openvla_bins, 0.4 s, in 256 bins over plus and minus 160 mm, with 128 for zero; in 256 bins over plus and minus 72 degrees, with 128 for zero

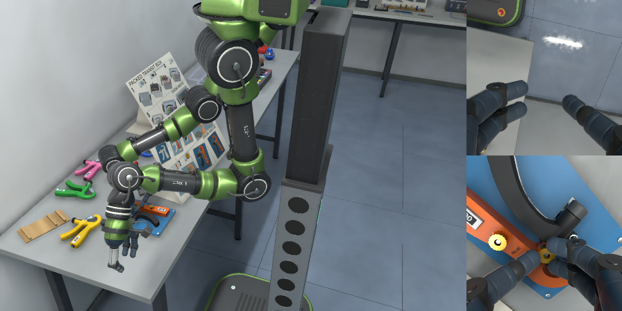R -341 177 1451, -5 82 57, -85 27 -46, 6, tips 0 -12 144, 12 11 146, -12 11 146. L -286 273 1061, -2 81 58, -22 57 -79, 33, tips 0 26 146, 12 -24 146, -12 -24 146. Base. Camera 1035, 3 -82 -57

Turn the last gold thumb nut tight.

128 129 127 126 195 175 0 128 128 128 128 128 128 128 128 128 128 128 128 128 128 128 66 128 128 128 128 128 128 128 128 128 128 128 128
